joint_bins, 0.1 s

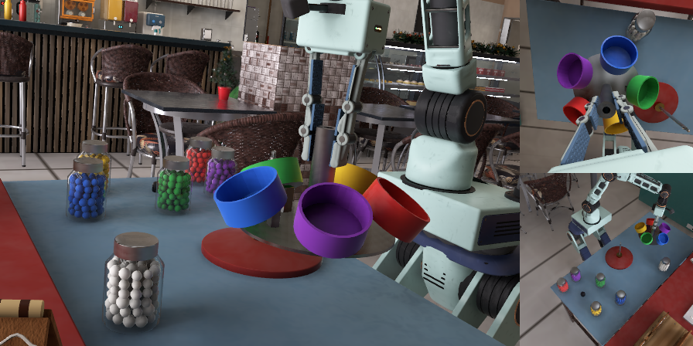R joints -12 22 17 85 -6 74 7, 493 212 258, 0 0 -100, 38 -92 0, 29. Torso joints 286. Base. Camera 941 788 383, -51 -83 -23, -86 50 11

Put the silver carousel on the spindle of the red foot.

136 119 128 133 131 132 112 0 128 128 128 128
